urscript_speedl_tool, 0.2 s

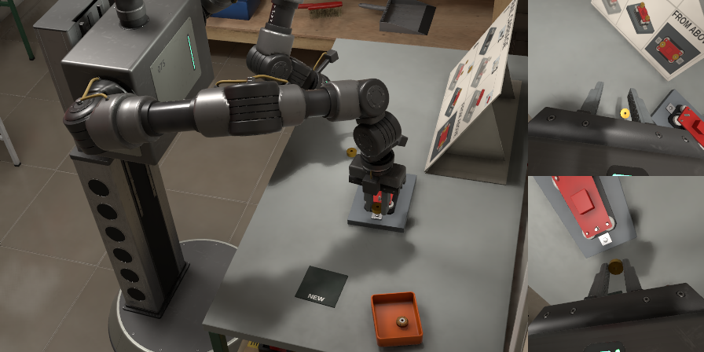R 127 1176 1145, 0 100 0, 88 0 -47, 25. L 98 1151 1472, 67 70 24, 34 -1 -94, 44. Base. Camera 1268, -7 68 73, 99 10 0

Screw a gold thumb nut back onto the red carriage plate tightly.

speedl(in_tool([0.193, -0.049, -0.001, 0.00, -0.02, -1.26]), a=5) # right
rq_move(206) # right
speedl(in_tool([0.000, 0.000, 0.000, 0.00, 0.00, 0.00]), a=5) # left
rq_move(152) # left
set_base([0.000, 0.000, 0.00])
